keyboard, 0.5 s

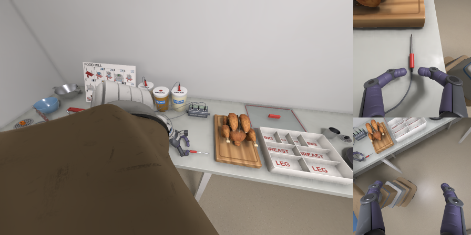R 365 233 -246, 18 85 50, 78 18 -60, 126, tips 0 -74 146, 0 74 147. L 66 617 378, 64 77 -8, -13 0 -99, 21, tips 0 19 130, 0 -19 131. Base. Head 67 45. Camera 646, 0 70 71, 100 0 0

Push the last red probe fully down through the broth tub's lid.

L> d19 f20 s2 e1 x1
